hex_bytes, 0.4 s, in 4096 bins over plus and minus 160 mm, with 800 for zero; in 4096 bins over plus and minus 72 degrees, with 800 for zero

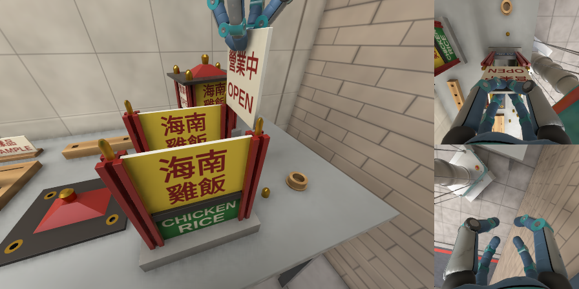R 436 -16 -2, 0 100 0, 98 0 -18, 37, tips 0 -25 123, 25 0 124, 0 25 123, -25 0 123. L 32 -5 206, 1 100 -2, 89 -1 -45, 5, tips 0 9 123, 9 0 122, 0 -10 123, -11 0 123. Base. Head 15 35. Camera 308, 0 57 82, 100 0 0

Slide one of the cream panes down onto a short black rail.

800800800800800800B5480080080080080080080080080080080080080580486E8007FD7F7FFF800800800800800800800800800800800800800800800800800
